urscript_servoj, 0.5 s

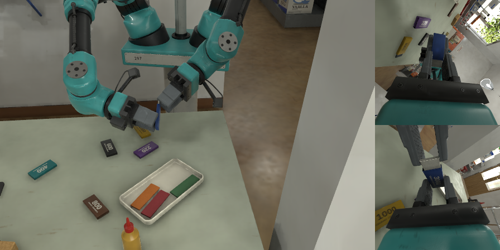R joints -8 68 52 68 58 10, 807 68 929, 18 96 -22, 57 8 82, 28. L joints -1 45 89 99 22 159, 761 97 958, 71 -56 -43, 57 8 82, 24. Camera 1473 265 1421, -80 -13 -59, -15 99 -1
servoj([-0.1381, 1.1843, 0.9152, 1.1949, 1.0205, 0.1773]) # right
rq_move(179) # right
servoj([-0.0114, 0.7836, 1.5467, 1.7202, 0.3849, 2.7694]) # left
rq_move(190) # left

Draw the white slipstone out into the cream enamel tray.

servoj([-0.1380, 1.1849, 0.9143, 1.1941, 1.0200, 0.1782]) # right
rq_move(255) # right
servoj([-0.0278, 0.6549, 1.7212, 1.8504, 0.3841, 2.6415]) # left
rq_move(255) # left
